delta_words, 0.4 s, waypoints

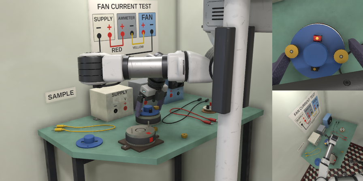R 39 384 1197, -22 94 27, 76 0 65, 110. Base. Camera 435, -1 24 97, 100 3 0

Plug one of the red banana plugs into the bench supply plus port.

R up 68 near 1 ccw 8 close 9 B500500500
